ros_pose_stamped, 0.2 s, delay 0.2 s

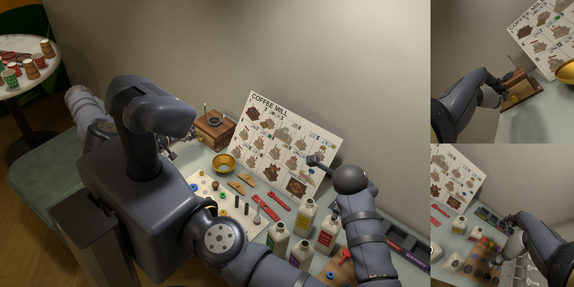R 440 -329 1140, 0 0 -100, 100 0 0, 96, tips 15 -12 123, 21 106 124, 4 106 125, -13 107 122, -28 104 102. L 512 374 884, 67 -1 -74, -74 1 -67, 0, tips 15 -42 124, 24 -50 125, 5 -49 125, -10 -41 60, -21 -40 55. Base. Camera -221 -497 1939, 51 51 -70, 70 -71 -1
right_pose: {position: {x: 0.4403, y: -0.3289, z: 1.1399}, orientation: {x: -0.707, y: -0.707, z: 0.000, w: 0.000}}
right_gripper: {position: 0.0960}
right_thumb: {thumb_x: 0.0149, thumb_y: -0.0120, thumb_z: 0.1231}
right_index: {index_x: 0.0211, index_y: 0.1056, index_z: 0.1242}
right_middle: {middle_x: 0.0039, middle_y: 0.1063, middle_z: 0.1253}
right_ring: {ring_x: -0.0125, ring_y: 0.1067, ring_z: 0.1216}
right_little: {little_x: -0.0281, little_y: 0.1044, little_z: 0.1022}
left_pose: {position: {x: 0.5123, y: 0.3743, z: 0.8842}, orientation: {x: -0.657, y: 0.664, z: -0.256, w: 0.249}}
left_gripper: {position: 0.0000}
left_thumb: {thumb_x: 0.0150, thumb_y: -0.0420, thumb_z: 0.1236}
left_index: {index_x: 0.0236, index_y: -0.0503, index_z: 0.1253}
left_middle: {middle_x: 0.0053, middle_y: -0.0492, middle_z: 0.1247}
left_ring: {ring_x: -0.0099, ring_y: -0.0415, ring_z: 0.0601}
left_little: {little_x: -0.0214, little_y: -0.0402, little_z: 0.0548}
base: {forward: 0.0000, left: 0.0000, turn_left: 0.000}

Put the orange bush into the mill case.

right_pose: {position: {x: 0.4403, y: -0.3290, z: 1.1398}, orientation: {x: -0.707, y: -0.707, z: 0.000, w: 0.000}}
left_pose: {position: {x: 0.5123, y: 0.3742, z: 0.8840}, orientation: {x: -0.657, y: 0.664, z: -0.256, w: 0.249}}
left_gripper: {position: 0.0466}
left_thumb: {thumb_x: 0.0123, thumb_y: 0.0026, thumb_z: 0.1250}
left_index: {index_x: 0.0182, index_y: -0.0988, index_z: 0.1262}
left_middle: {middle_x: 0.0054, middle_y: -0.0399, middle_z: 0.0831}
left_ring: {ring_x: -0.0099, ring_y: -0.0415, ring_z: 0.0621}
left_little: {little_x: -0.0214, little_y: -0.0402, little_z: 0.0568}
